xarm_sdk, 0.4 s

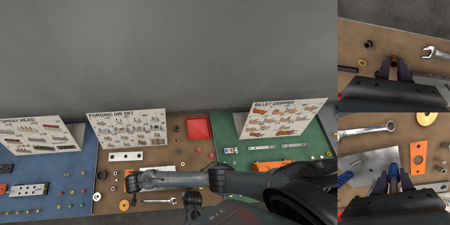R 237 128 87, 0 0 -100, 42 91 0, 35. L 50 -64 20, 0 0 -100, 42 91 0, 24. Base. Head -29 69. Camera 209 -27 996, 32 -17 -93, -48 -88 0
right.set_servo_cartesian([237.3, 128.0, 87.5, -180.0, 0.0, 155.3])
right.set_gripper_position(312)
left.set_servo_cartesian([49.7, -64.5, 20.2, 179.8, -0.1, 155.4])
left.set_gripper_position(214)
base.move(0.0, 0.0, 0.0)
head.move(-28.7, 68.6)

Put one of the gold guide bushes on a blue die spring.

right.set_servo_cartesian([238.1, 127.2, 102.1, -180.1, 0.0, 155.3])
right.set_gripper_position(412)
left.set_servo_cartesian([49.7, -64.2, 20.4, 179.8, -0.1, 155.4])
left.set_gripper_position(0)
base.move(0.1, 0.0, 0.0)
